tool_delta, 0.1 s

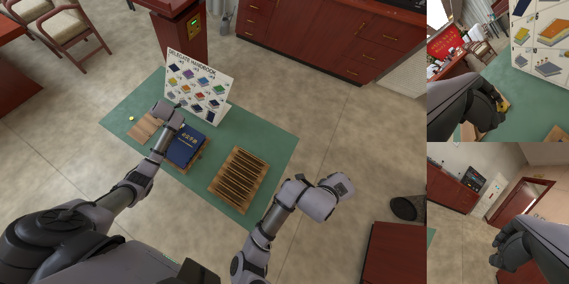R 441 584 82, 37 91 17, 83 -41 37, 15, tips 15 31 125, 22 61 125, 5 62 125, -12 62 121, -31 63 110. L -274 718 454, -1 100 1, 67 1 -74, 8, tips 14 -33 123, 22 -63 127, 5 -50 121, -12 -43 56, -28 -40 51. Base. Camera 807, 0 92 39, 100 0 0

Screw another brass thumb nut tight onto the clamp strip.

R500500500500500500500t500500500i500500500m500501500r500499500l500500500 L463544480499499496492t508461480i497534483m500505498r500500500l500500500
